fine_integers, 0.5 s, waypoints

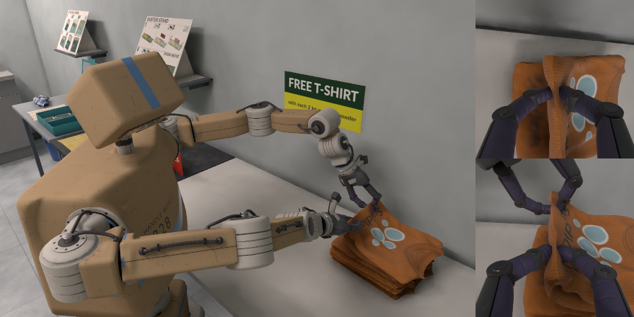R 582 175 936, 65 65 -40, 72 -70 2, 1, tips 0 -10 144, 0 8 144. L 647 246 939, 51 -2 -86, 65 -64 41, 2, tips 0 11 145, 0 -8 144. Base. Camera 365 -723 1579, -10 89 -44, 99 9 -5
58195,17491,93551,-21386,-9150,-14188,102,0,-962,14413,0,800,14440,64679,24586,93862,25491,11915,6934,223,0,1097,14476,0,-786,14405,0,0,0

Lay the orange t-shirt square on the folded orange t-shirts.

57755,17823,92924,-21355,-8963,-14029,8,0,1395,13047,0,-2519,12221,64323,24767,93291,25673,11954,6842,0,0,-1365,13055,0,2523,12233,44,-2,-11
